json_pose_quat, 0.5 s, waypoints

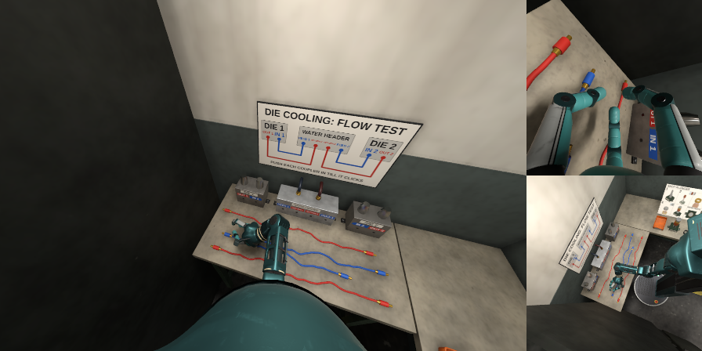R 478 170 84, 44 75 -49, 87 -23 44, 30, tips 0 -23 153, 20 12 152, -20 12 152. Base. Camera 109 7 852, 68 7 -73, 10 -99 0
{"arm": {"position": [0.478, 0.170, 0.084], "rotation": [0.129, -0.612, -0.607, -0.491], "gripper": 0.030, "thumb": [0.000, -0.023, 0.153], "index": [0.020, 0.012, 0.152], "middle": [-0.020, 0.012, 0.152]}, "base": [0.000, 0.000, 0.000]}

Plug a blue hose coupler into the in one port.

{"arm": {"position": [0.457, 0.149, 0.083], "rotation": [0.151, -0.583, -0.662, -0.447], "index": [0.021, 0.011, 0.152], "middle": [-0.021, 0.011, 0.152]}}
